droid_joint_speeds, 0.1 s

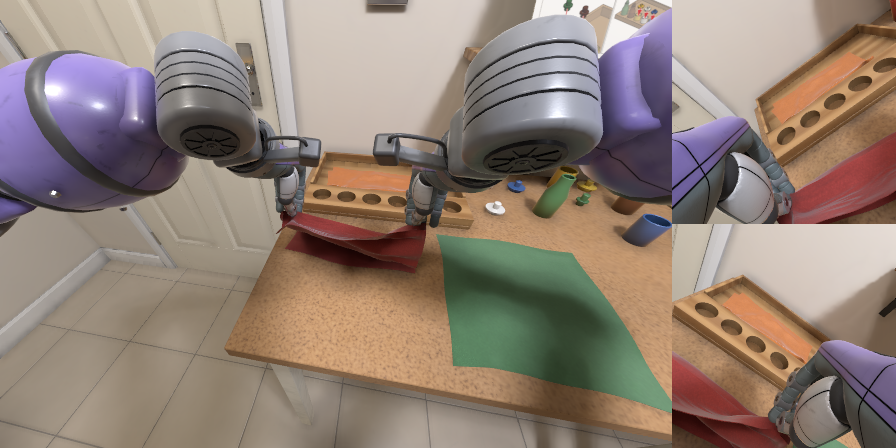R joints 148 39 -97 127 -112 84 -90, 500 -72 122, 2 0 -100, 100 -3 2, 0, tips 14 50 120, 23 52 124, 4 56 125, -12 49 122. L joints 121 49 -70 128 60 -94 71, 509 123 113, 2 0 -100, -100 3 -2, 0, tips 12 -46 121, 18 -56 125, 4 -56 125, -12 -51 122. Torso joints 253. Base. Head 8 42. Camera 214 11 361, 74 10 -67, 14 -99 0

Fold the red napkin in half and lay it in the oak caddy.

[0.12, 0.03, 0.14, -0.07, 0.12, 0.03, -0.10, 1.00, 0.000, 0.000, 0.000, 0.000, 0.000, 0.000, 0.000, 0.000, 0.000, 0.000, 0.000, 0.000, 0.15, -0.11, 0.09, -0.12, 0.05, -0.14, 0.00, 1.00, 0.000, 0.000, 0.000, 0.000, 0.000, 0.000, 0.004, 0.011, -0.008, 0.000, 0.000, 0.000, 0.000, 0.000, 0.000, 0.00, 0.00, 0.00]
